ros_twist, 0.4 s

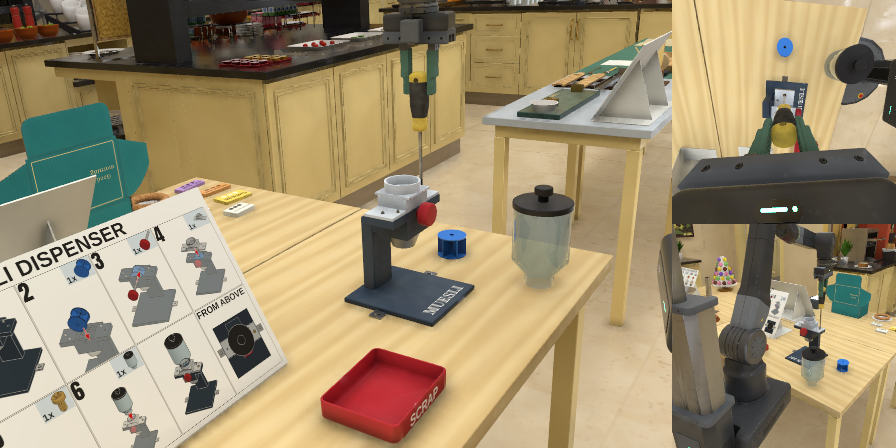R 568 -105 1125, 0 0 -100, -99 10 0, 31. Base. Camera 281 1008 1325, 35 -86 -36, -93 -36 -6

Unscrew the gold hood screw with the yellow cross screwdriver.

twist: {linear: {x: -0.002, y: 0.001, z: -0.013}, angular: {x: 0.00, y: 0.01, z: -0.85}}
gripper: {position: 0.000}
cmd_vel: {linear: {x: 0.000, y: 0.000}, angular: {z: 0.000}}
